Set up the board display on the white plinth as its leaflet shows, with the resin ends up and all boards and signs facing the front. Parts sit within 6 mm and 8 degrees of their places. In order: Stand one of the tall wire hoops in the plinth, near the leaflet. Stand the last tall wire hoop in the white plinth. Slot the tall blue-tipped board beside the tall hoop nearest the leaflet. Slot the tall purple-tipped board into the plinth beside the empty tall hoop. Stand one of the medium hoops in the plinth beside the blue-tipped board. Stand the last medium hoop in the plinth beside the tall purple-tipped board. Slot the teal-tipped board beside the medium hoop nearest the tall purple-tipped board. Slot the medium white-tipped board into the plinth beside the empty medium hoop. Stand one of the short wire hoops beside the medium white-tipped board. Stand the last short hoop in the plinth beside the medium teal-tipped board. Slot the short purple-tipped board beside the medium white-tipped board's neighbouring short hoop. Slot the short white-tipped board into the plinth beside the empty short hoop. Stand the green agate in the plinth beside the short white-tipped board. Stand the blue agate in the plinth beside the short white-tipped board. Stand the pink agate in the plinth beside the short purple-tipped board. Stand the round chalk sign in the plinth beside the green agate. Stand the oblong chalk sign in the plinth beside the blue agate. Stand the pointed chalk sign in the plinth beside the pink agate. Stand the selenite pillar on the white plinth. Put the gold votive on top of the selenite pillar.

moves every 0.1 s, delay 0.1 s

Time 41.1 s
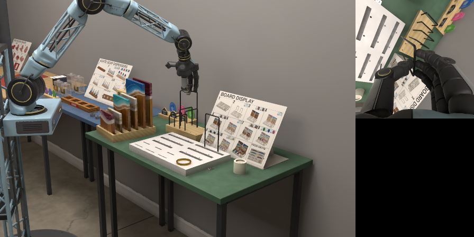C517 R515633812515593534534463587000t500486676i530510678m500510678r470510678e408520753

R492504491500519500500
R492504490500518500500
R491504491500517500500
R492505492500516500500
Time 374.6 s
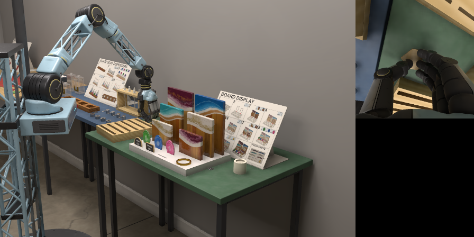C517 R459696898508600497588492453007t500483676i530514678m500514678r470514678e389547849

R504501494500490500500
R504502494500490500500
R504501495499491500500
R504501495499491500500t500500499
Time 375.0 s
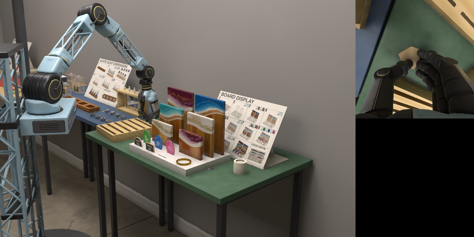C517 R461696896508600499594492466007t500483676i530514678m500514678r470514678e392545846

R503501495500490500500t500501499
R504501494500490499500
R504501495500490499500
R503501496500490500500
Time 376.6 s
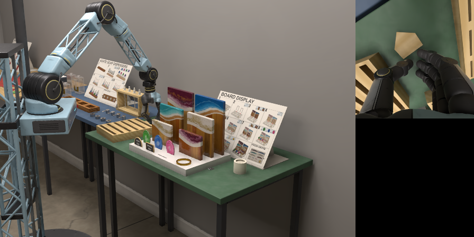C517 R466697888509600503597491521007t500484676i530514678m500514678r470514678e405541836

R504501496500491500500
R503501496500491500500
R503501495500491500500
R503501494500490500500
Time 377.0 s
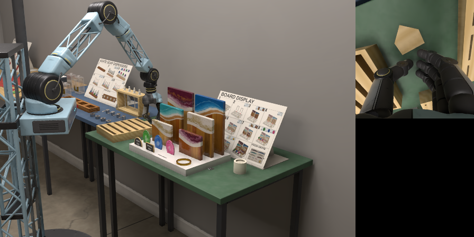C517 R468697887508600504594491534007t500484676i530514678m500514678r470514678e408541833

R504501495500490500500
R504501495500491500500
R503502495500491500500
R503501495500491500500
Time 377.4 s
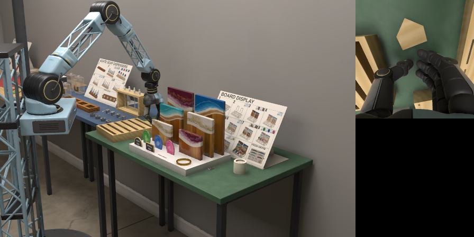C517 R469697885508600505588491547006t500484676i530514678m500514678r470514678e411540830

R503501496500493500500
R503501497500494500500
hold
R501501498
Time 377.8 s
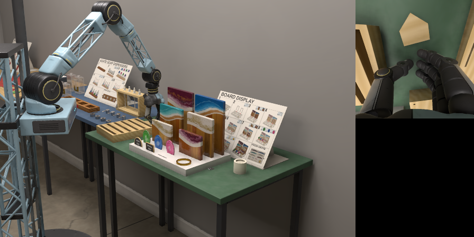C517 R470698884507600505583491556006t500485676i530514678m500514678r470514678e414540827

hold
hold
R500498500t500498500
R500495500
R500489500
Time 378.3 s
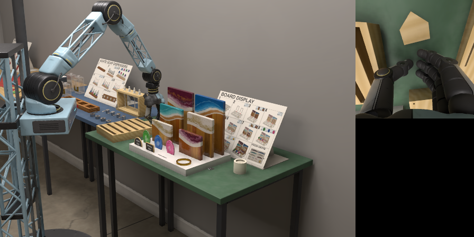C517 R471697883507600505583491556007t500484676i530514678m500514678r470514678e414540827

R499484500t500500501
R500480500t500501500
R500478500
R500476500
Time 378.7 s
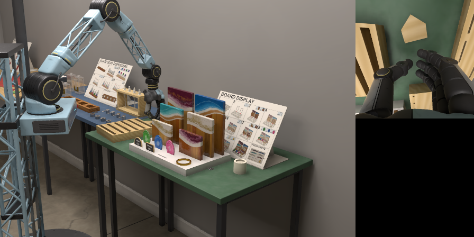C517 R470690883508600505583491556007t500484676i530514678m500514678r470514678e412536825

R500477500
R500478500
R500482500
R500487500
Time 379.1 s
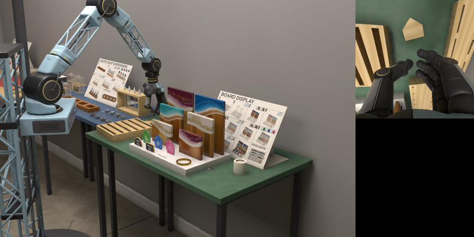C517 R470681883508600505583491556007t500484676i530514678m500514678r470514678e409531821

R500492500
hold
hold
hold
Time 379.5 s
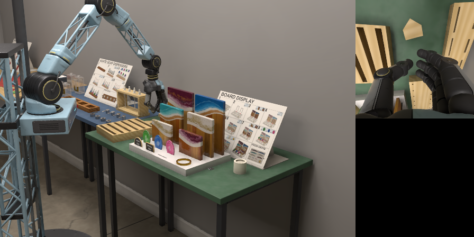C517 R470678883507600505583491556007t500484676i530514678m500514678r470514678e408529820

Rt500496502i500506502m500504502r500506502
Rt500478507i500525506m500522506r500525506
Rt500454508i500573501m500549507r500573501
Rt500436500i500596482m500559500r500596482
Rt500444494i500578474m500554493r500578474
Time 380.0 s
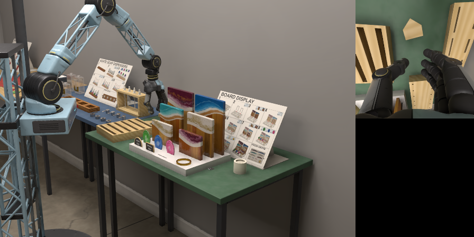C517 R470678883507600505583491556049t500465682i530544685m500537685r470544685e408529820

Rt500465493
Rt500482495i500517487r500517487
Rt500490496
Rt500495498
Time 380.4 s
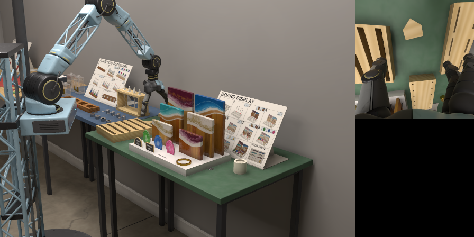C517 R470678883507600505583491556152t500412678i530621660m500589678r470621660e408529820

Rt500501499m500496500
R499501502500499500500t500506499m500492500
R497502504500498500500t500510499m500490500
R496503504499497500500t500510499m500490500
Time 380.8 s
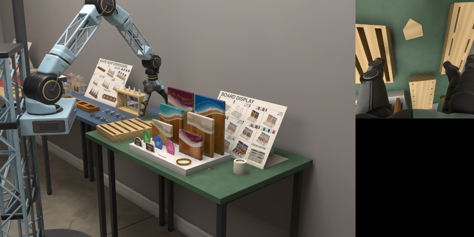C517 R470678884507600505582491556151t500411677i530624657m500585678r470624657e408529820

R496503504499497501500t500509500m500490500
R497503504500498501500t500508500m500490500
R497503504500498500500t500507500m500490500
R496503505500498500500t500507500m500489500
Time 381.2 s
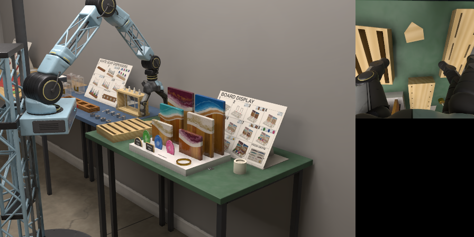C517 R469679886506600505580492559127t500423676i530624657m500572678r470624657e408530821

R496503505500497500500t500507500m500489500
R497503504500497501500t500507500m500489500
R497503504499498501500t500508499m500489500
R497503505499498500500t500508499m500489500
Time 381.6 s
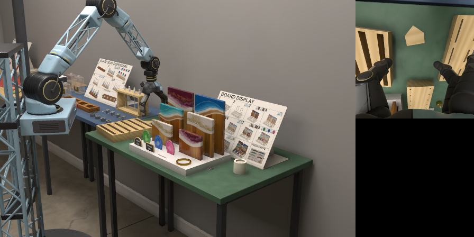C517 R467681888506600505578493562105t500430676i530624657m500559678r470624657e408531822

R497504505500497500500t500509499m500488496
R497503504t500509500m500488491
R497503504500498501500t500510500m500493492
R496503505499498501500t500510500m500495492
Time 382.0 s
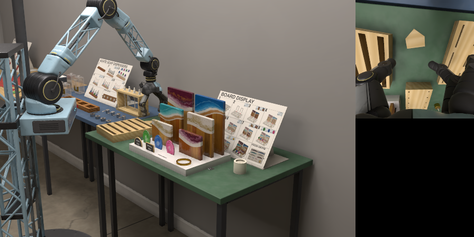C517 R466682889505600504576493565080t500440676i530624657m500543674r470624657e409533824

R496504504499497500500t500509499m500497494
R496503504500497500500t500510494
R496503505t500511489
R497503505500498501500t500506493
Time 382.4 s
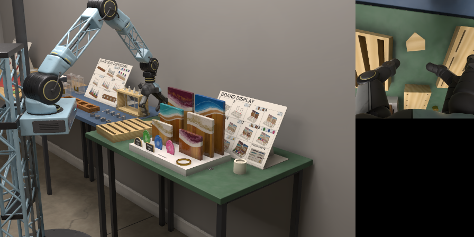C517 R464684892504600503573494568063t500451674i530624657m500537665r470624657e409534825

R497503505499497501500t500505492
R497503504499497500500t500502499m500497499
R496503504500498500500t500503502i500496504m500492498r500496503
R496503504500498500500t500499499i500501500m500500499r500500499
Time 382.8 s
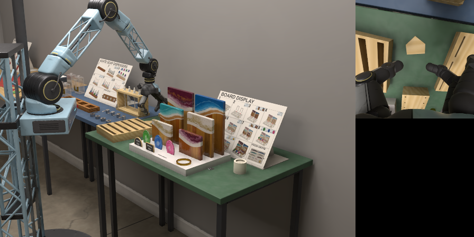C517 R463685894504600503571496570053t500460664i530624657m500537664r470624657e409536827

R496503504500498501500t500500499i500500499m500499499r500501500
R496504505500497501500t500499496m500504501r500503498
R497503505500497500500i500502498
R497503505500497500500i500505496
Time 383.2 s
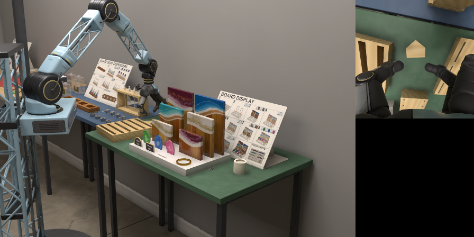C517 R461687896503600503569496573050t500461664i530621660m500535663r470625657e410537828

R496502505
R497503504499498500500i500503497
R497502503499498500500
R497502503
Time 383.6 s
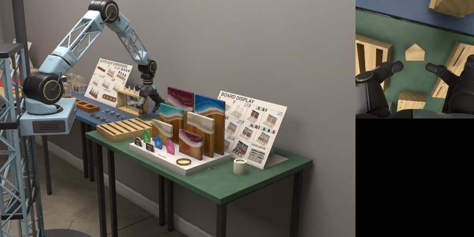C517 R460688898503600502566497575053t500460662i530625657m500537664r470625657e410538829

R498502502500499501500
R498502502
R499501501500499500500
R499500501500499500500
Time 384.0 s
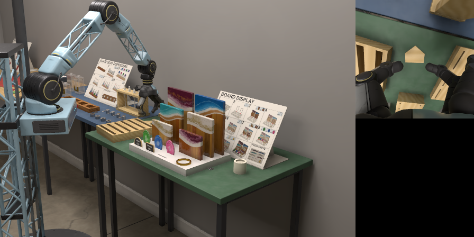C517 R459689899502600502565498576053t500460662i530625657m500537664r470625657e410539830

hold
R500501500
hold
hold
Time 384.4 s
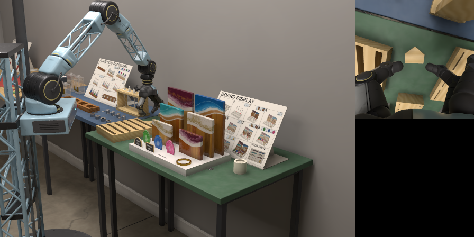C517 R459689899502600502564498577053t500460662i530625657m500537664r470625657e410539830

hold
R500499500500503500500
R500500500500506500500
R500500500500509500500
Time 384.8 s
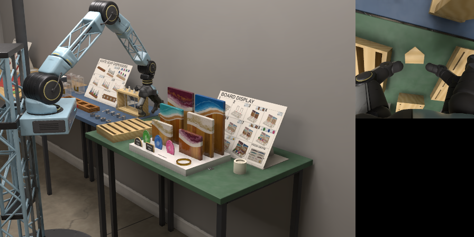C517 R459689899502600502566498575053t500460662i530625657m500537664r470625657e410540830

R500500500500512500500
R500500500500515500500
R499500500500517500500
R499500500500518500500
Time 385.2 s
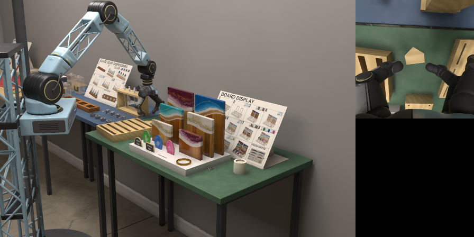C517 R459689899502600501579498561053t500460662i530625657m500537664r470625657e408540832

R500500499500518500500
R500501500500518500500
R500501500500518500500
R500501500500518500500
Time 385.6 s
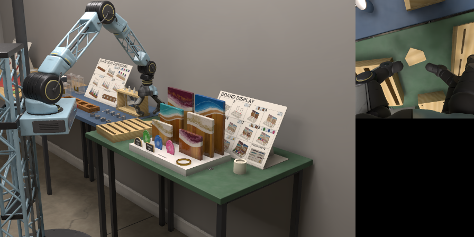C517 R459690899502600501593498538053t500460662i530625657m500537664r470625657e405540835

R500501500500518499500
R500502500500518499500
R499502500500518500500
R500502500500518500500
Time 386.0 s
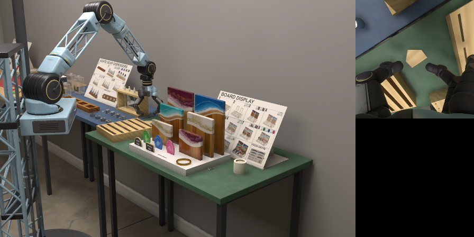C517 R458690899502600501599498512053t500460662i530625657m500537664r470625657e402541837

R500502500500518500500
R499502500500518500500
R500502500501518500500
R500502500501518499500
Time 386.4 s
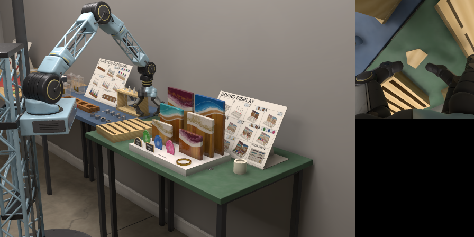C517 R458691899502600500599498485053t500460662i530625657m500537664r470625657e399542840

R500503500500518500500
R499503500500518500500
R500503500500518500500
R500502500500517500500
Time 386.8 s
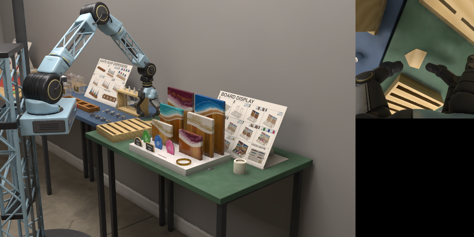C517 R458693900502600501591499459053t500460662i530625657m500537664r470625657e396543843

R500502500500515500500
R500503500500512500500
R499502500500509500500
R500501500500507500500
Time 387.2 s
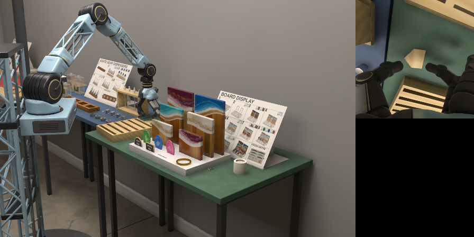C517 R458694900502600500581499441053t500460662i530625657m500537664r470625657e394545845

R500501500500505500500
hold
R500500499
hold
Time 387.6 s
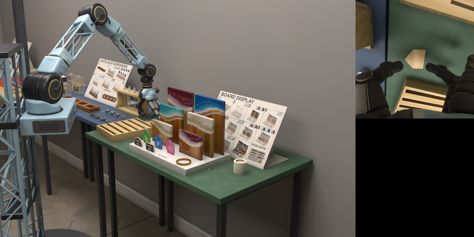C517 R458694900501600500577499436053t500460662i530625657m500537664r470625657e393545846

hold
R499507500500500499500
R499514500
R499515499499500499500
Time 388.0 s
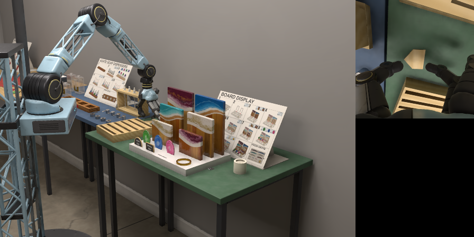C517 R458696900502600500577498436053t500460662i530625657m500537664r470625657e393546846

R500510499
R499505499
hold
hold
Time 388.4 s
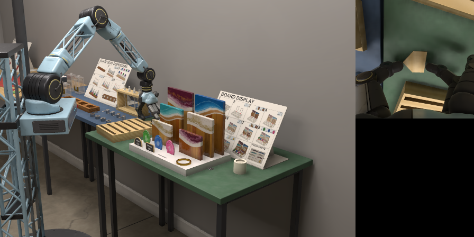C517 R458700899503600499577497436053t500460662i530625657m500537664r470625657e394548848

hold
R500500500
R500502500
R500503500
R500503500
R500503500
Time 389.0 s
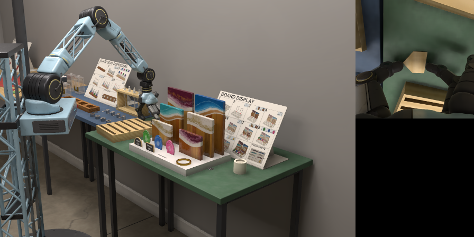C517 R458701900503600499577497436053t500460662i530625657m500537664r470625657e394549849

R500503500
R500503500
R500499499
R501499499t500500501
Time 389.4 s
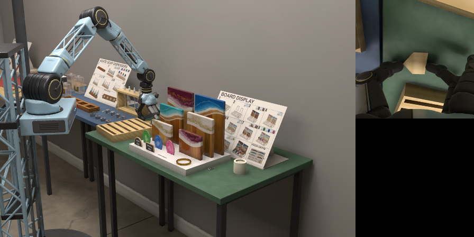C517 R458701900503600499577498436053t500461661i530625657m500537664r470625657e394550849

hold
R500500500
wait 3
R500501500
R500502500
R500503499
hold
hold
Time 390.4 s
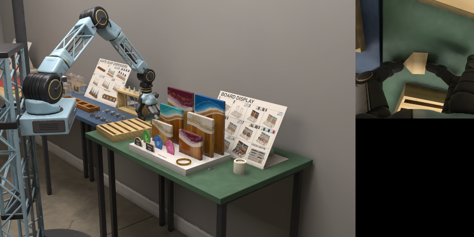C517 R458701900503600500577498436052t500461661i530625657m500537664r470625657e394549849

Rt500499501
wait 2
Rt500503497m500498496
Rt500505497m500496496
Rt500505497m500496497
R500500500t500499501m500499500
